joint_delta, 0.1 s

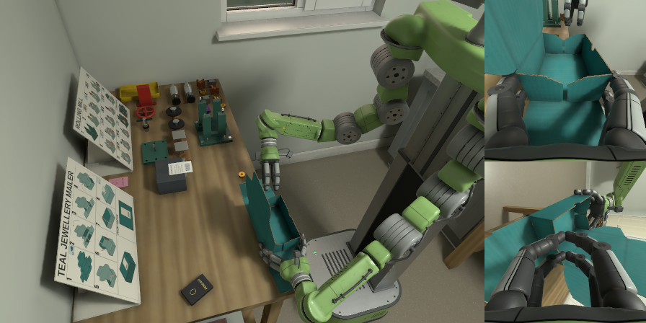R joints 17 -19 56 63 101 -124 -43, 484 -105 957, 16 82 -55, 9 54 83, 0, tips 19 -5 146, 18 5 146, -18 5 145, -18 -5 146. L joints 18 9 37 26 113 -127 22, 507 97 896, -1 -96 -29, -100 1 0, 126, tips 19 72 147, 18 -73 146, -18 -72 147, -18 72 147. Torso joints 770. Base. Camera 822 594 1893, -21 -66 -72, -96 26 4

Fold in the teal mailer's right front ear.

R598516482457577430475530t500480500i500520500m500520501r500480500 L499504496498498503497499t500500500i500499500m500499500r500501500 B500500500
